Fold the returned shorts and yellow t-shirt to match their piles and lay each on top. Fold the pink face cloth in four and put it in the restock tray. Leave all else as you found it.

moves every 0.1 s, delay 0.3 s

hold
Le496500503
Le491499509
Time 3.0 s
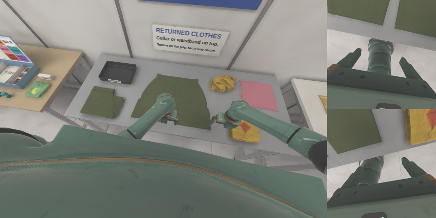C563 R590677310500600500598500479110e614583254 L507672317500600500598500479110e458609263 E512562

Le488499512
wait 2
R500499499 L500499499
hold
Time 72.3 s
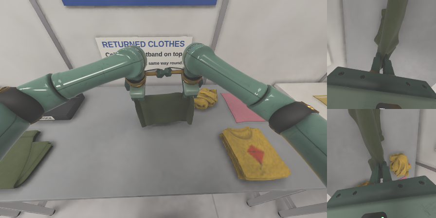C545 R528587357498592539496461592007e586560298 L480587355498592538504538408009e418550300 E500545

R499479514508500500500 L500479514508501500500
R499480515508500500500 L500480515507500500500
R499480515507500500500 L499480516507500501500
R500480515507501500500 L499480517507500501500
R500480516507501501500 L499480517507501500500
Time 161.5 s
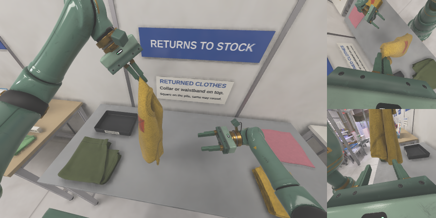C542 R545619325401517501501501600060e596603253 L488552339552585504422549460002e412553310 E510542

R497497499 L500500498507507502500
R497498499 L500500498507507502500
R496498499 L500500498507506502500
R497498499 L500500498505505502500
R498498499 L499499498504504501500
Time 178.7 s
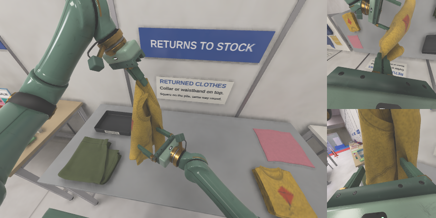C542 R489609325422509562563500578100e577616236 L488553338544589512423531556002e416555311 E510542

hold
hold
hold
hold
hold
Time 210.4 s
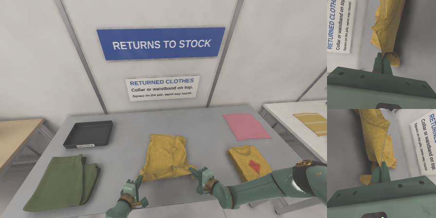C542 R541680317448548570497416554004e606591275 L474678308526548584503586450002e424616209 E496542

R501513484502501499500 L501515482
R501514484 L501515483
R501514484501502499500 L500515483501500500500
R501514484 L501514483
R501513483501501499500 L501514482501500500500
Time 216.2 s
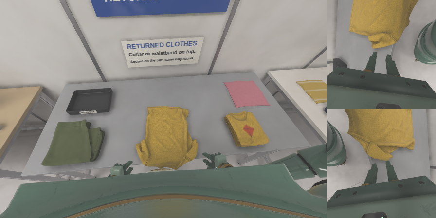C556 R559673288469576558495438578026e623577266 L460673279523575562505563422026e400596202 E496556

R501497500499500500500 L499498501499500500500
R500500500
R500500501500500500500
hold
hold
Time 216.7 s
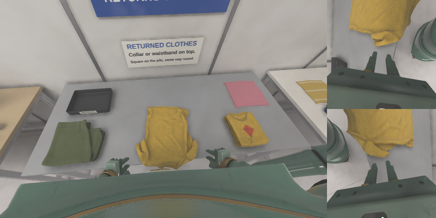C556 R562668290471579554495443582026e627571265 L457668281523579557505558419026e395594206 E496556

R499500501499503500481 L500500502498497500481
R499500503497505500500 L500500506497495499500
R499501506495508501500 L500500510495492499500
R499501508493510501500 L500501512494490499500
R498502508493512500500 L501502512493488499500
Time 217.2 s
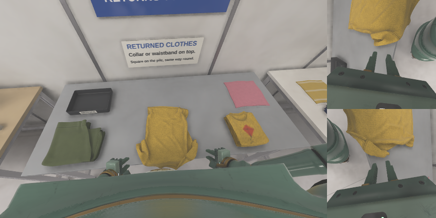C556 R562668290472579554496443582011e627571265 L457668281522579557506557418026e395594206 E496556

R498502508493512500500 L501503512492488498500
R498502507493512501500 L500503512492488498500
R498502508493512501500 L500503511493488499500
R498503508492512500500 L501503511493487499500
R498504508492512500500 L501503511493488499500
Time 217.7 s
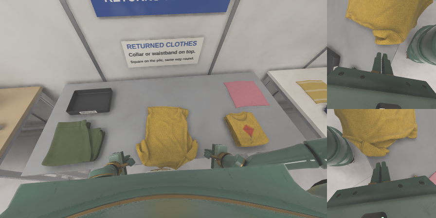C556 R561669294480585549513453587003e624573268 L458669287514585551523547415005e402600209 E496556

R499504508493512500500 L501504512492488499500
R498504508493512501500e492501512 L501505511492488498500
R498504508492512501500 L501505510493488498500
R498505508492512500500 L501505510493488499500
R499505507493512500500 L501505510493487499500
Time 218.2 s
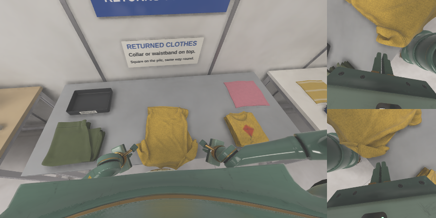C556 R560671298489591540534466588003e620574274 L458671294506591540544534417005e414607214 E496556

R498505507493512501500 L502505509492487499500
R498506507493512501500 L502505509493488499500
R498506508492512500500 L502506510493488498500
R498506507492512500500 L502507510493488498500
R498506508493512500500 L502507509492488499500
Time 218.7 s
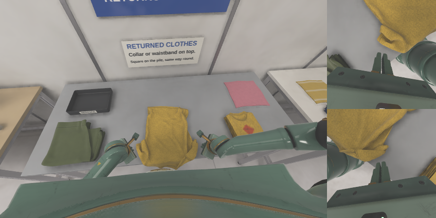C556 R559673302495595530552477582003e617574278 L459673298501595530561523424005e423611219 E496556

R497507508493512501500 L502507509493488499500
R498508508493512501500 L502507509493488499500
R498510508493512500500 L502510509493488499500
R497513509493512500500 L503514510494488499500
R496517510494512500500 L504518510494488499500
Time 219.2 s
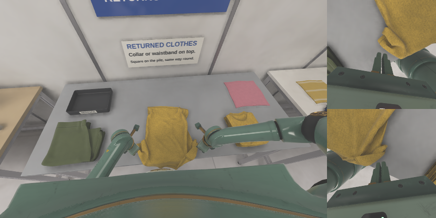C556 R558677306499598517569488571003e612576282 L460677303499599517577511437005e434614227 E496556

R497520509494511501500 L504520509494489499500
R498522506494511501500 L503521506494489499500
R499521504495510500500e482510505 L502521503495490499500
R499520501497506500500 L501521501497494499500
R500519500 L500519501
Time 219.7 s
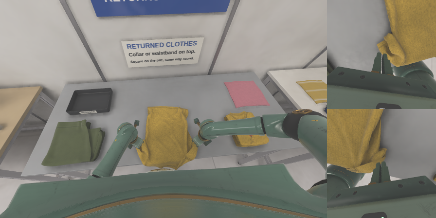C556 R557685311500600505583497556003e604580286 L462685308499600505589503455005e442614238 E496556

R500516499 L500515500
R500511500 L500511499501500500500
R500506500 L500507499
L500502500500500500497
L500499500500500500500
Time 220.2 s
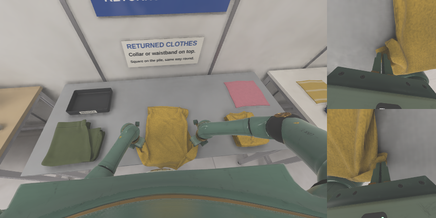C556 R556695312500600500588500547003e596585287 L463695309500600499593500463005e444612245 E496556

L500499500500500500505
L500500500500500500507
L500500500
hold
hold
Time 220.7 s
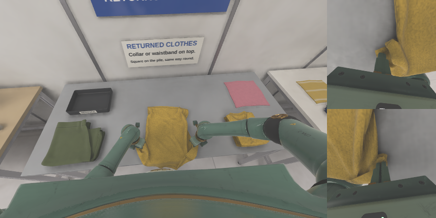C556 R556697312500600500588500548003e595586286 L463697309500600499593500463007e444612246 E496556

hold
R500501500
L500501500
R500501499
R500501499 L500501500
L500501499
R500501500 L500501499
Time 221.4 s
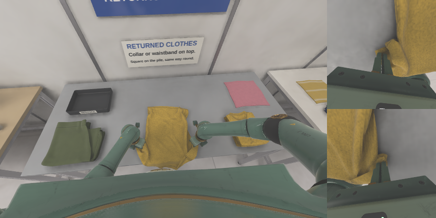C556 R556697312500600500588500548003e595587286 L463697309500600499593500463004e444612246 E496556

R500501500 L500501500
L500501500
L500501500
hold
hold
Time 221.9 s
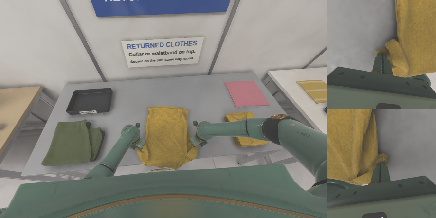C556 R556698312500600500588500548003e595587286 L463698309500600500593500463004e444612246 E496556

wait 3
R500501500
L500501500
L500502500
R500501500 L500502500
L500502499
hold
R500501500
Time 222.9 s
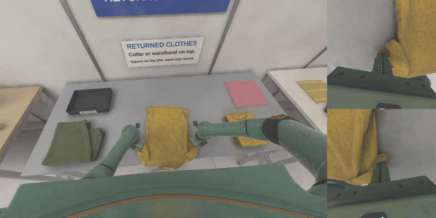C556 R556698312500600500588500548003e595587286 L463699309500600500593500463004e444612247 E496556

R500502500
R501501499
R503501498 L499501499
R505502497 L498502498
R508501496 L496502497
R511501495 L495501496
R513502495 L494501496
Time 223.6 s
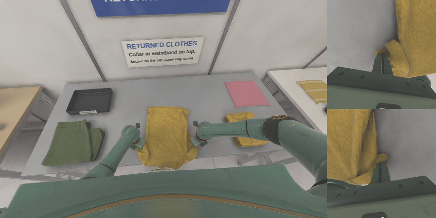C556 R557698312500600500588500548003e595587286 L463699309500600500593500463004e444612247 E496556

R513502494 L494502496
R515501493 L493501496
R515501492 L493501496
R515502493 L493502496
R514502494 L494502496
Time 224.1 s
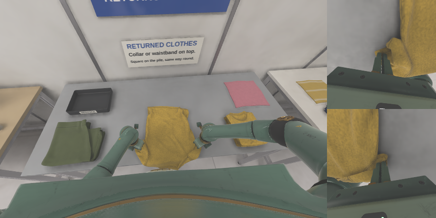C556 R563698309500600500588500547003e600586284 L460699308500600500593500464004e442612245 E496556

R514501494 L494501496
R512501494 L495502497
R509502495 L496502497
R506502497
R504501498 L497501498
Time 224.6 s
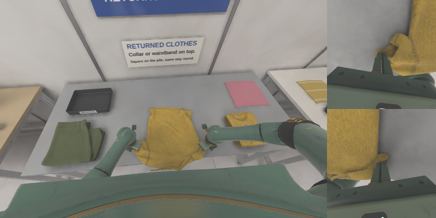C556 R570698306500600500588500548003e604585281 L458699307500600500593500464004e441613243 E496556

R503501498
hold
hold
hold
hold
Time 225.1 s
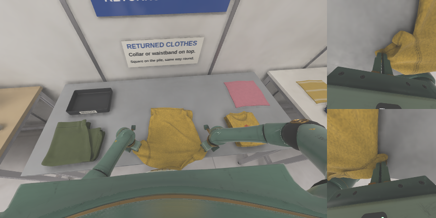C556 R572698305500600500588500547003e606584281 L457699306500600500593500463004e440613242 E496556

hold
L499502499
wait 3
L499501499
hold
hold
R501496499
R501491499
R501487500
R500487501 L499502499
R499492500
hold
hold
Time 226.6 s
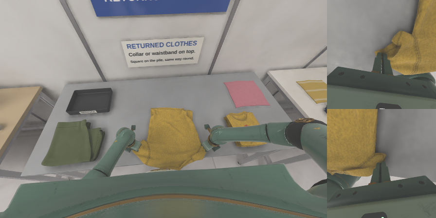C556 R572695305500600500588500548003e608582280 L457699306500600500593500463004e440613242 E496556

hold
hold
hold
R499500501
hold
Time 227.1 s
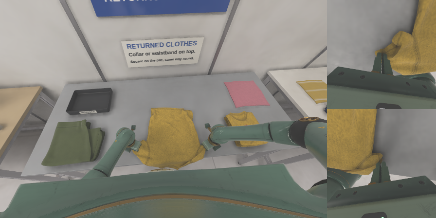C556 R572693305500600500588500548003e609581281 L457699306500600500593500463004e440613242 E496556

hold
hold
R494498499500500499540
R487497498500500499540
R480496496500500500540
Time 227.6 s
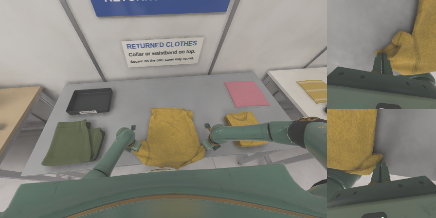C556 R571693305500600500588500548003e609581281 L457699306500600500593500463004e440613242 E496556

R478496495500500500511
R478497496
R480498496 L499501499
R484499496
R486501496 L499502499
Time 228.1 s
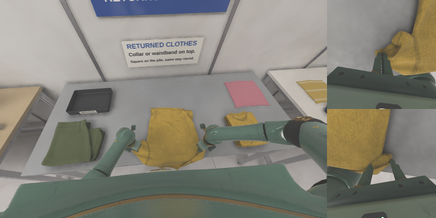C556 R563692304501600500588499548050e606583282 L457699306500600500593500463004e440613242 E496556

R489506496
R491511497
R494514498
R496514498
R498509499
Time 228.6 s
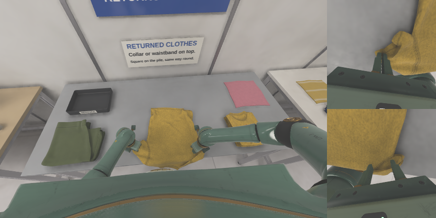C556 R556693302501600500588499548050e602585283 L457699306500600500593500463004e440613242 E496556

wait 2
L499501499
hold
R500499499 L499502499
R501499497
R503500495e502497500
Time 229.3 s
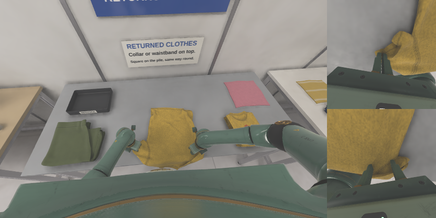C556 R554698301501600500588499548050e598589282 L457699306500600500593500463004e440613242 E496556

R504500492
R505500490500500501500
R506500488
R506500488
R506500488 L499501499
